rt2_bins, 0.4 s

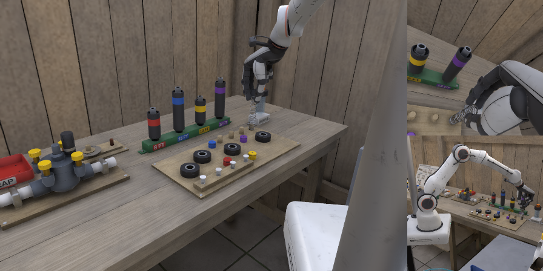R 754 234 919, 0 0 -100, 88 47 0, 16, tips 21 48 176, 34 83 178, 9 87 177, -14 57 88, -30 57 79. Base. Camera -270 280 1218, 90 12 -41, 13 -99 1

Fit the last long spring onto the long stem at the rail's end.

0 129 130 185 128 128 128 252 128 128 128 128 128 128 128 128 128 128 129 124 127 130 124 128 128 128
